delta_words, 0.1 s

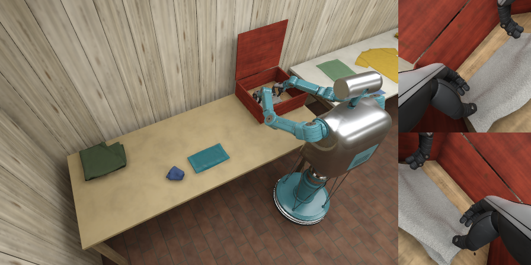R 595 1426 1519, 1 100 0, -54 1 84, 32, tips 15 25 125, 21 70 125, 4 72 125. L 424 1424 1440, 0 100 0, 31 0 -95, 30, tips 15 -24 124, 21 -70 125, 4 -69 125. Base. Camera 2299, -3 78 62, 100 4 0

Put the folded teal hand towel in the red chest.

R right 2 up 23 near 1 tipaway 0 open 16t500491500i500507500m500505500 L right 2 up 23 near 3 tipaway 0 open 17t500509500i500491500m500491500
